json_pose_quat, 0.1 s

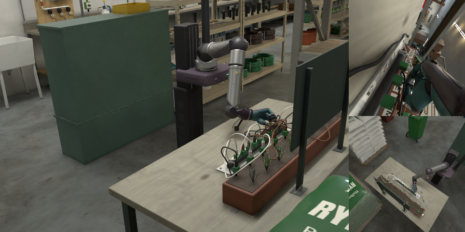R 642 -180 73, 96 -2 -29, 3 100 2, 0, tips 15 36 106, 18 57 109, 7 46 63, -10 43 56, -22 42 51. Base. Camera 1423 -1751 845, -64 67 -38, 74 67 -6
{"arm": {"position": [0.642, -0.180, 0.073], "rotation": [0.598, 0.019, 0.802, 0.001], "gripper": 0.000, "thumb": [0.015, 0.036, 0.106], "index": [0.018, 0.057, 0.109], "middle": [0.007, 0.046, 0.063], "ring": [-0.010, 0.043, 0.056], "little": [-0.022, 0.042, 0.051]}, "base": [0.000, 0.000, 0.000]}

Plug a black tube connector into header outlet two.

{"arm": {"position": [0.640, -0.182, 0.064], "rotation": [0.597, 0.023, 0.802, 0.002], "thumb": [0.020, 0.055, 0.095], "index": [0.023, 0.038, 0.096], "ring": [-0.010, 0.044, 0.055]}}
